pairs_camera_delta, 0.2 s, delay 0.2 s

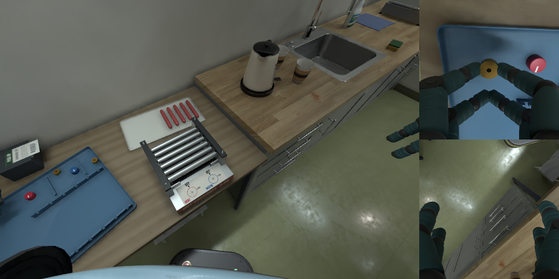R 408 24 323, 0 59 81, -96 -23 17, 112, tips 19 -66 131, 19 66 131, -19 66 131, -19 -66 131. L -632 210 533, 0 59 81, 66 -60 44, 13, tips 19 15 129, 19 -15 130, -19 -4 126, -19 5 126. Base. Camera 1346, 0 -59 -81

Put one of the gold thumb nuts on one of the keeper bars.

R: position x=+0 y=+0 z=+0 rotation rx=+0.0 ry=-0.1 rz=+0.1 ring ring_x=+0 ring_y=+0 ring_z=+0 | L: position x=+105 y=-42 z=-17 rotation rx=+0.0 ry=+0.1 rz=-0.1 grip=-13 thumb thumb_x=+0 thumb_y=-27 thumb_z=-16 index index_x=+0 index_y=+41 index_z=-30 middle middle_x=+0 middle_y=+30 middle_z=-24 ring ring_x=+0 ring_y=-30 ring_z=-24 | base forward=+0 left=+0 turn_left=+0.0
